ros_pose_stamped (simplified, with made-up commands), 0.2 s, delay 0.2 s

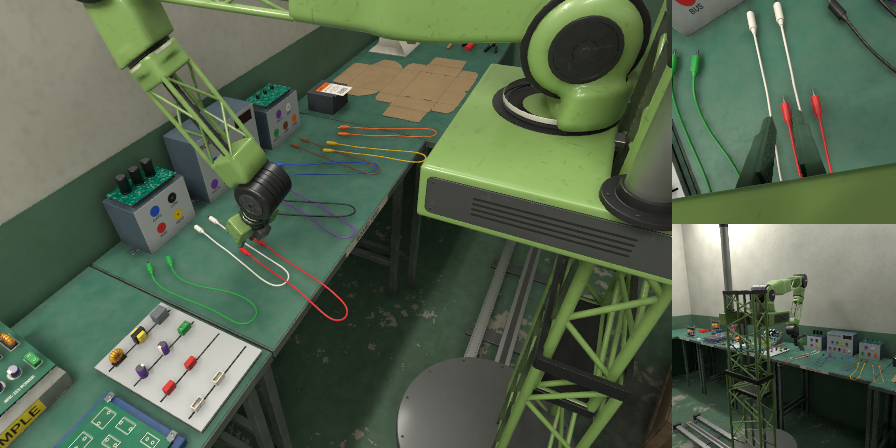R 649 96 51, 48 -12 -87, -23 -97 0, 22. Base. Camera 39 679 790, 39 -65 -65, -88 -47 -5
pose: {position: {x: 0.6486, y: 0.0961, z: 0.0506}, orientation: {x: 0.960, y: -0.114, z: 0.255, w: 0.031}}
gripper: {position: 0.0222}
base: {forward: 0.0000, left: 0.0000, turn_left: 0.000}

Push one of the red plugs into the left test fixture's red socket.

pose: {position: {x: 0.6502, y: 0.0955, z: 0.0471}, orientation: {x: 0.960, y: -0.115, z: 0.255, w: 0.031}}
base: {forward: 0.0000, left: -0.0001, turn_left: 0.000}
